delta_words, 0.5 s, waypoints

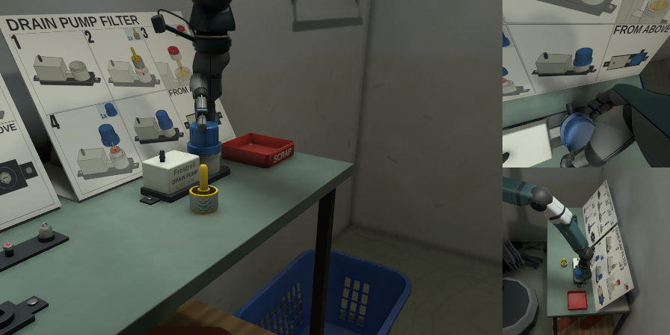R -78 224 806, 3 80 -60, -4 60 80, 72, tips 15 4 125, 21 90 126, 4 90 126. Base. Camera 1122, 1 33 94, 100 -2 0

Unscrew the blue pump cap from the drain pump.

R right 5 down 1 near 1 cw 57 close 1t500500500i500500500m500501500 B500500500
